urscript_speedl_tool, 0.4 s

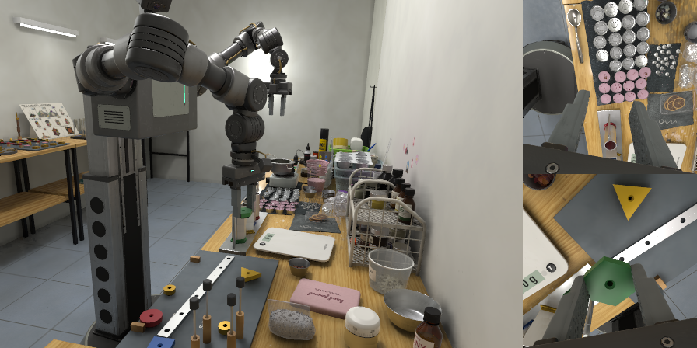R -34 300 839, 1 100 0, -63 0 -78, 41. L 66 91 1444, 0 100 0, 87 0 -49, 40. Base. Camera 461, 1 24 97, 100 -4 0

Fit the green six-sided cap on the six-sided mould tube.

speedl(in_tool([-0.160, -0.153, -0.047, 0.00, 0.01, 0.09]), a=5) # right
rq_move(182) # right
speedl(in_tool([0.000, 0.000, 0.000, 0.00, 0.00, 0.00]), a=5) # left
rq_move(163) # left
set_base([0.000, 0.000, 0.000])
